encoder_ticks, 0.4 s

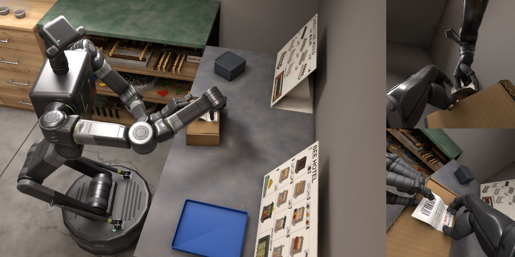R joints 92 11 -76 48 107 -73 -49, 607 0 90, 1 2 -100, 13 99 2, 36, tips 15 21 124, 24 72 125, 6 72 125, -10 40 66, -21 39 60. L joints 34 5 -63 100 98 79 -100, 523 7 107, 95 23 -21, -18 -12 -98, 10, tips 15 -29 124, 15 -65 125, 7 -43 71, -10 -41 64, -21 -39 57. Torso joints 267. Base. Camera 573 -1115 1250, -3 66 -75, 100 3 -2
3090,2177,1189,2599,3261,1222,1496,36,15,21,124,24,72,125,6,72,125,-10,40,66,-21,39,60,2435,2105,1332,3188,3165,2944,906,10,15,-29,124,15,-65,125,7,-43,71,-10,-41,64,-21,-39,57,267,0,0,2048

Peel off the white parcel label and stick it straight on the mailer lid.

3080,2180,1189,2600,3261,1228,1490,37,15,20,124,24,73,125,6,72,126,-10,40,66,-21,39,60,2435,2106,1331,3186,3164,2944,907,20,14,-20,125,15,-65,126,6,-43,74,-10,-41,66,-21,-39,59,266,0,0,2048
